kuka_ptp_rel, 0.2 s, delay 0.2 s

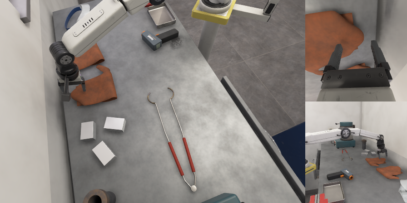R joints 31 77 29 -6 59 -70, 704 -376 204, 18 -21 -96, 63 -72 28, 62. Camera 866 87 753, -38 -25 -89, -43 90 -7

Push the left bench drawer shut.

PTP_REL {A1 0.03, A2 0.23, A3 -0.62, A4 0.03, A5 0.38, A6 -0.08}
